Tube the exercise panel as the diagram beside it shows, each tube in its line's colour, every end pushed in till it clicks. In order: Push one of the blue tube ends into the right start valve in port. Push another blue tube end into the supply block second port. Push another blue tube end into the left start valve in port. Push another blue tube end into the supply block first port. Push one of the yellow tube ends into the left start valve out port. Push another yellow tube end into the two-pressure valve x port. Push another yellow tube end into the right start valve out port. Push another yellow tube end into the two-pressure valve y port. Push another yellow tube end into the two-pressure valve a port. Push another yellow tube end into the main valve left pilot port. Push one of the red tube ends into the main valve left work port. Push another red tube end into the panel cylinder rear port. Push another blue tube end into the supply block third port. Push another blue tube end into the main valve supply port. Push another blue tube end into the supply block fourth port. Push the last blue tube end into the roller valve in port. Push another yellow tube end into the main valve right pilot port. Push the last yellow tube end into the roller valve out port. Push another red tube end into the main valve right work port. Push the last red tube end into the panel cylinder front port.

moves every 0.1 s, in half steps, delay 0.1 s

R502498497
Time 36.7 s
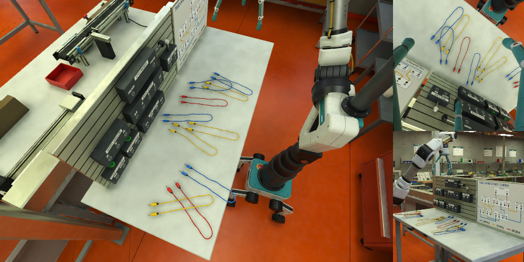C561 R542609436500600500469500405175t500404700i583548700m417548700e622571454

R497502493t500506500i495497500m505497500
R491510487t500512500i490494500m510494500e489510510
R490514486t500512500i490494500m510494500e486512510
Rt500511500i491495500m509495500
Rt500511500i490495500m510495500
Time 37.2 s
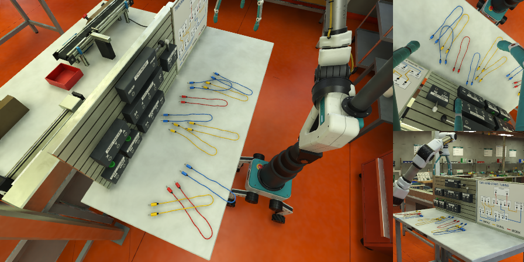C561 R540610435500600500469500405157t500416700i573542700m427542700e621572454

Rt500511500i491495500m509495500
Rt500511500i491495500m509495500
Rt500511500i491494500m509494500
Rt500511500i491494500m509494500
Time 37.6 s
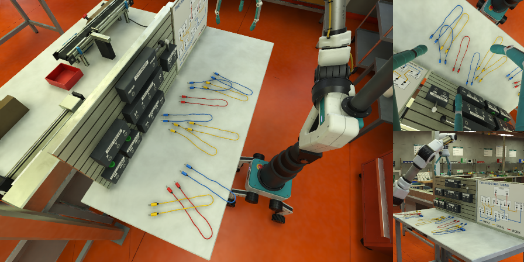C561 R540611435500600500469500405130t500430700i562536700m438536700e620572455

Rt500511500i490494500m510494500
R503496495t500511500i490495500m510495500
R503494492t500511500i490495500m510495500
Rt500512500i490494500m510494500
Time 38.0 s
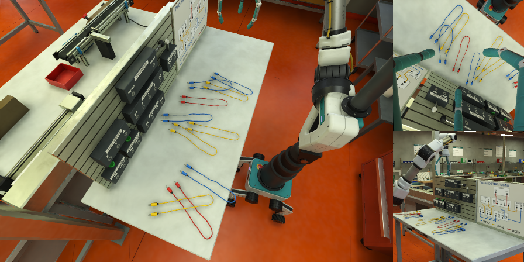C561 R540611435500600500469500405100t500445700i549528700m451528700e620572455

Rt500512500i490494500m510494500
R502498497t500512500i490494500m510494500
Rt500512500i489494500m511494500
Rt500512500i489494500m511494500
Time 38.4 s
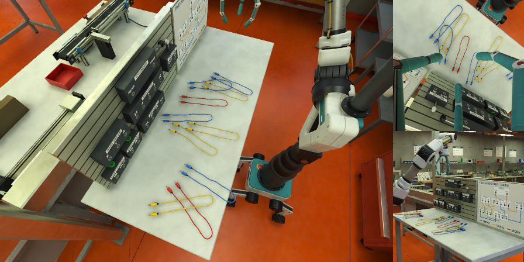C561 R540610435500600500469500405070t500461700i537521700m463521700e620572454

Rt500511500i489494500m511494500
Rt500506500i495497500m505497500
Rt500503500i495497500m505497500
Rt500505499i495497499m505497499
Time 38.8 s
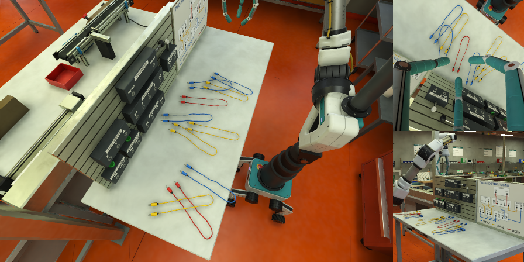C561 R540610435500600500469500405041t500475700i524514700m476514700e620572455

Rt500501500i498499500m502499500 B499506500
B496516500
Ri501500500m499500500 B493528499
Rt500499500 B491539499
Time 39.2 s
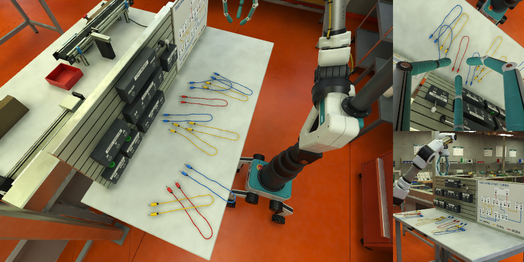C561 R540611434500600499469499405036t500477700i521512700m479512700e620572452

B489549499
B487556500
B486561500
B485565499
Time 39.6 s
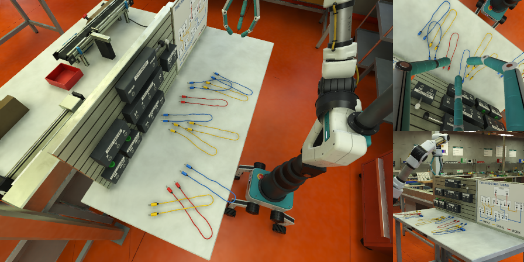C561 R538611413500600500469500405036t500476700i521512699m479512699e618571431

B485566499
B485566499
B485563499
B486559499
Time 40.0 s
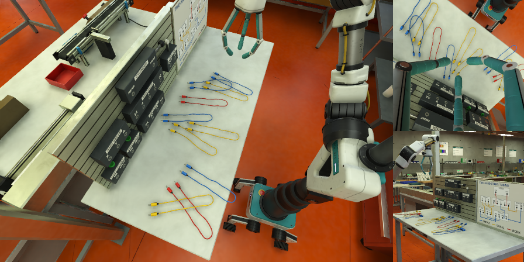C561 R536610384500600500468500405036t500476700i521512699m479512699e616572404

B488553499
B490545500
B492534500
B495523500
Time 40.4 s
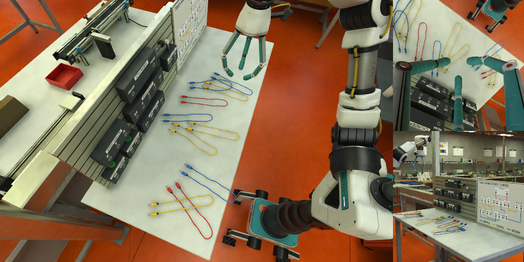C561 R534610362500600500468500405036t500476700i521512699m479512699e614572382

B497511500
hold
hold
hold
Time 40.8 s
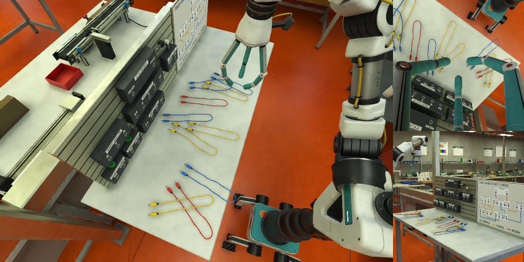C561 R533610355500600500468500405036t500476700i521512699m479512699e614572376

hold
hold
hold
hold
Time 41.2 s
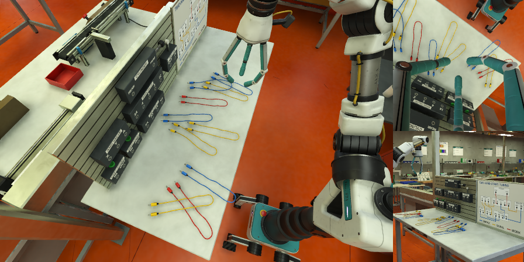C561 R534611357500600499468499405036t500476700i521512699m479512699e614572376

hold
hold
hold
R502492497
R505482496e494502513
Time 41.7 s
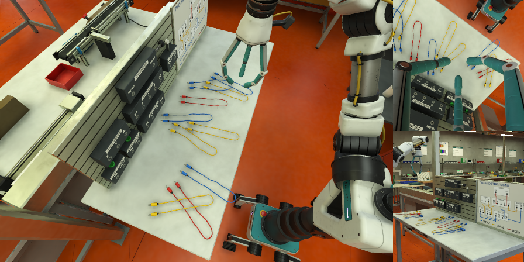C561 R533610356500600500468500405036t500476700i521512699m479512699e614572375

R506468494e491494518
R505456496e489482521
R505444496e488472516
R502434497e485466509
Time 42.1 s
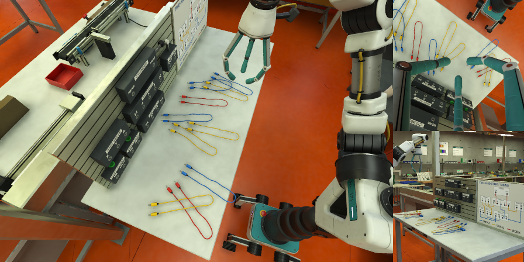C561 R534605356500600500468500405036t500476700i521512699m479512699e613570377

R500432496e486464508
R500434496e487460506
R500440496502500501500e491458506
R500444496e494458506
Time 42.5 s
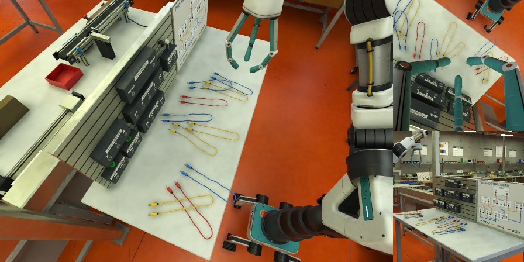C561 R534594356500600500468500405036t500476700i521512699m479512699e610564378

R502446497e494460506
R499448497500500500500e494460506
R499448497e497456505
R499444497e499452502
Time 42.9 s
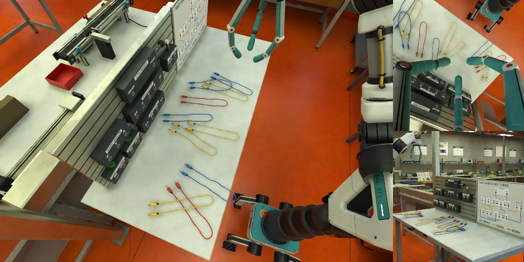C561 R534585356500600500468500405036t500476700i521512699m479512699e609556378

R500442496e500450500
R500446496e499452502
R500448496e501452503
R501448498e501452503
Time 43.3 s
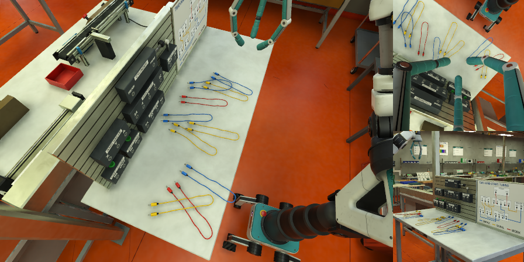C561 R534576356500600500468500405036t500476700i521512699m479512699e609547378

R502448497e501452503
R502448497e501452503
R500454496e501454506
R500464496e504458509
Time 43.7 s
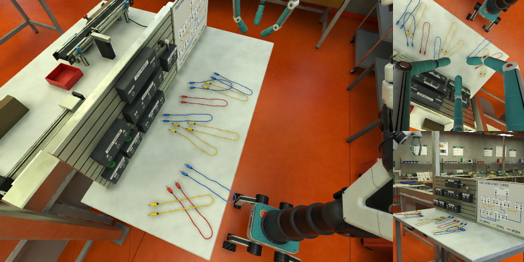C561 R533567356500600500468500405036t500476700i521512699m479512699e609539377

R502476497e502474511
R502488497e502490508
hold
hold
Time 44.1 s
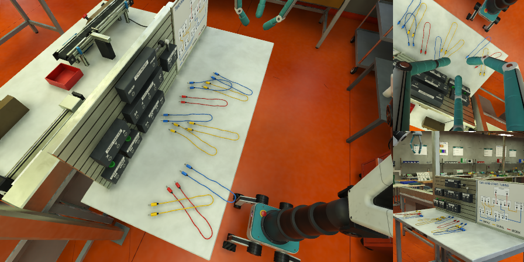C561 R533564356500600500468500405036t500476700i521512699m479512699e609533378

hold
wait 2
R500498496498498499500
R496502491497494501500
R492510486493488500500
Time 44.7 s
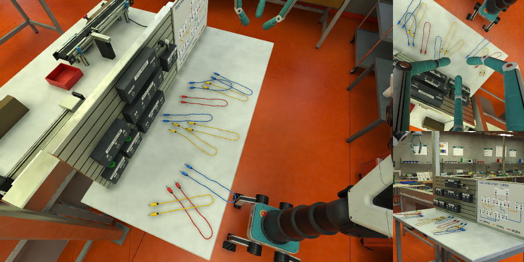C561 R533564356500600500468500405036t500476700i521512699m479512699e609533378

R486516477489480502500
R481520471484472506500
R476524463480466509500
R471530456475460510500e487534527
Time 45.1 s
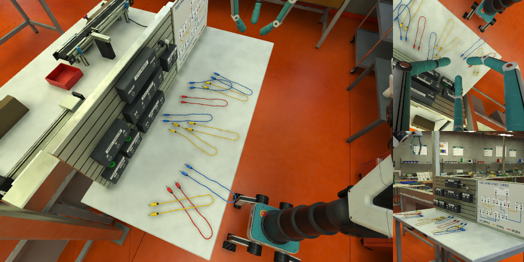C561 R531567353499600494478494403036t500476700i521512699m479512699e607535380

R468532449471454512500e485540528
R465532442466448516500e484546533
R464530437462444523500e482556536
R465526433457442527500e483564541
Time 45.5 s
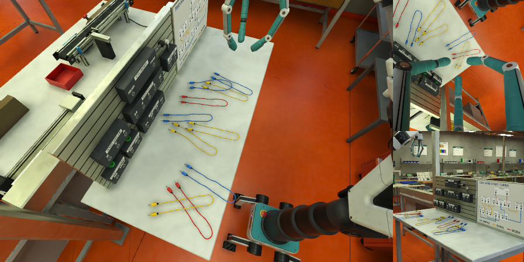C561 R525572345496597478505478403036t500476700i521512699m479512699e604541384

R466522431454440532500e483570541
R467514429450440537500e484576544
R467506429446442544500e488582545
R468496435443448552500e492588547
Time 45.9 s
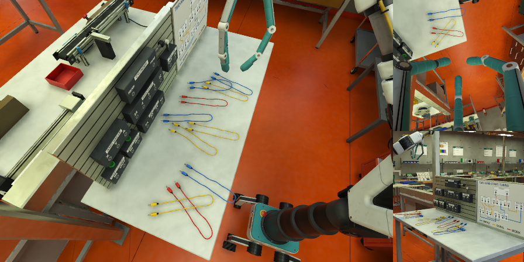C561 R518576332492587452542459419036t500476700i521512699m479512699e601551390

R467486444440454557500e497592546
R467474455439460563500e504596545
R465464469440468568500e508598543
R462458485441478574500e514602542
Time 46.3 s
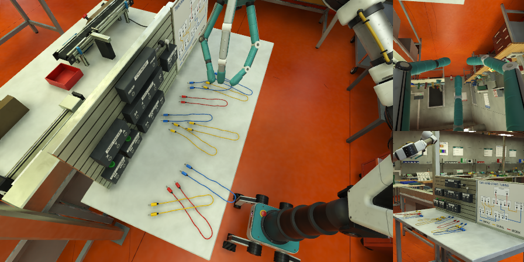C561 R512573320486562423576457451036t500476700i521512699m479512699e600566397

R458456506443490575500e522600540
R454458528447502575500e529598537
R449464546454514575500e535596534
R444476562462526575500e536598530
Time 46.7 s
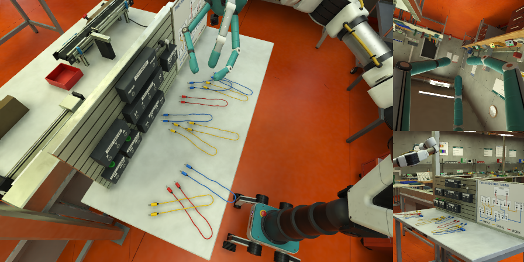C561 R504563319475526407594482470036t500476700i521512699m479512699e602581403

R438492575473536573500e541588526
R434514586483544568500e543582522
R431534594493552560500e545574519
R432552596504558553500e547572516
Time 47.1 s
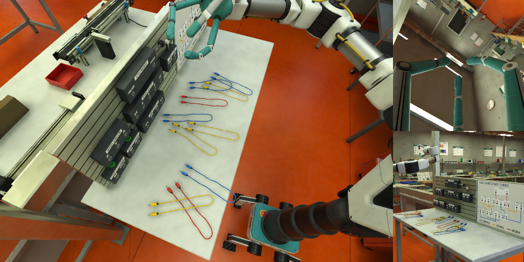C561 R492559332454494411588516454036t500476700i521512699m479512699e609596408

R434570600514562545500e548562514
R440588602524564537500e549556512
R446604603531564529500e548554509
R453616603540562523500e550546508
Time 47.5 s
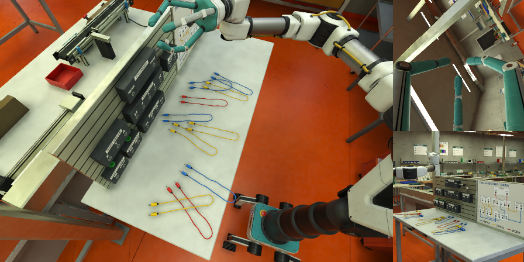C561 R479569351430483430560540431036t500476700i521512699m479512699e616606410

R463628602546558513500e549546505
R474636597552556504500e544538505
R484642592554550497500e546534503
R493646586556544490500e541526502
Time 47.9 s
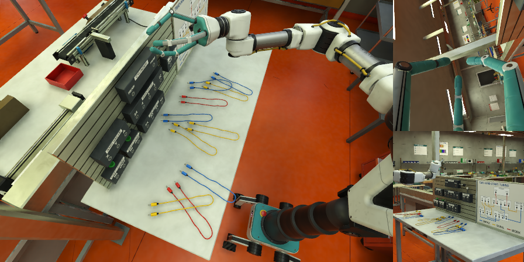C561 R471591371412490454530563428036t500476700i521512699m479512699e624614411

R500646578557538484500e535522501
R506648565556532479500e528518501
R512648552555526473500e519514500
R515644540551520468500e513512499
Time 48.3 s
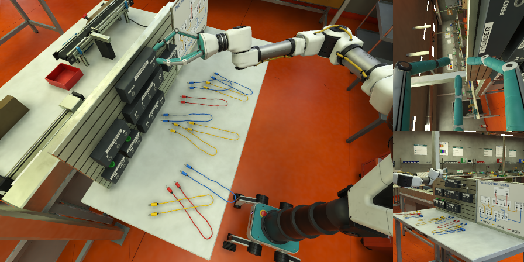C561 R469617387403508476520582446036t500476700i521512699m479512699e630618411

R518640531548512466500e506508499
R521634518544506464500e498504499
R523630508541502462500e494504498
R525620497536498461500e489504498
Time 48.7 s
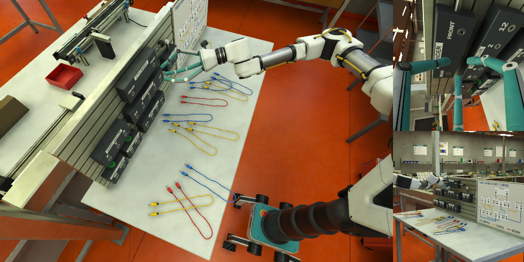C561 R472644394405531490532589469036t500476700i521512699m479512699e632620411

R528612489531494463500e485502498
R529600485527490465500e485502498
R528588482523488467500e485500498
R527576479521488471500
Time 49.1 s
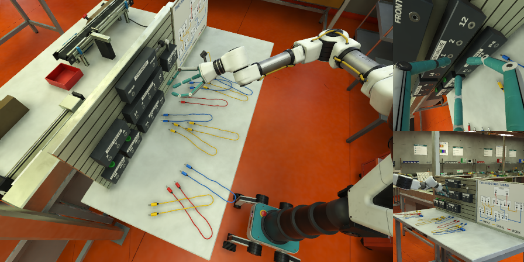C561 R477665394415552496552584487036t500476700i521512699m479512699e629621410

R527564479516488475500
R525552480514490478500
R521540485511490483500
R516528486508492488500
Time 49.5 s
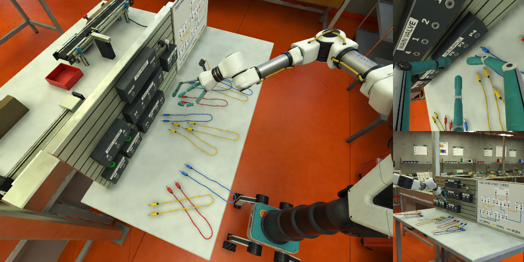C561 R482678392424565496565576499036t500476700i521512699m479512699e627621410

R510516492505496492500
hold
hold
R502498497
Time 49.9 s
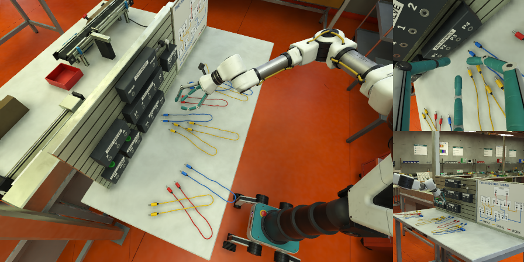C561 R484683390428569496569572504036t500476700i521512699m479512699e626621410

hold
hold
R493518496t500506500i496498500m504498500
R484542495
R474570493500502500500i496498500m504498500
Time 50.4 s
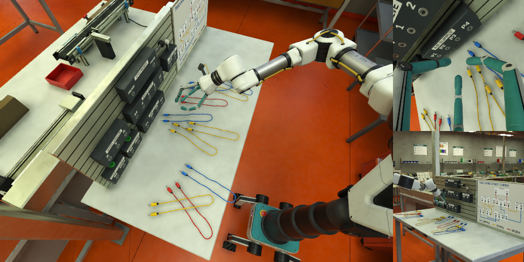C561 R484684390428570496569572504031t500479700i519511699m481511699e625621410

R468582494t500503499i496498499m504498499
R465590492t500509497i490494497m510494497
R465592492499502502500t500502500i498499500m502499500
R462592493t500497501i502501501m498501501
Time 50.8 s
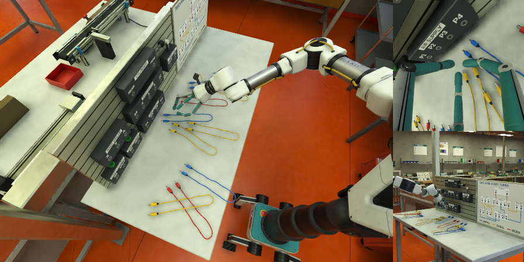C561 R478699390428570496570572503013t500487698i511506698m489507698e620628407

R457588496502504501500
R445578501
R438568504502502501500
R443554504
